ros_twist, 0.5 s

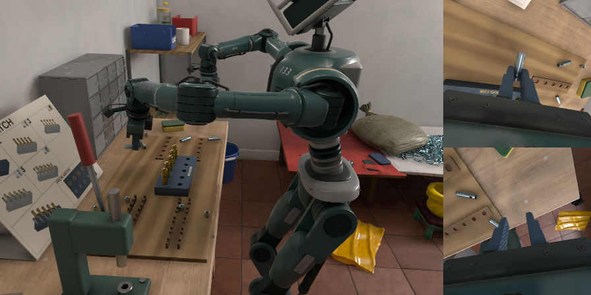R 373 -339 133, 0 0 -100, -26 -97 0, 32. L 565 51 120, 19 -29 -94, 10 -95 31, 13. Base. Camera 252 1066 598, 4 -90 -42, -100 -5 3

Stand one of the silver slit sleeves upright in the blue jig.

right_twist: {linear: {x: 0.000, y: 0.000, z: 0.000}, angular: {x: 0.00, y: 0.00, z: 0.00}}
right_gripper: {position: 0.032}
left_twist: {linear: {x: -0.180, y: 0.061, z: 0.078}, angular: {x: -0.95, y: 1.03, z: 1.31}}
left_gripper: {position: 0.000}
cmd_vel: {linear: {x: 0.000, y: 0.000}, angular: {z: 0.000}}
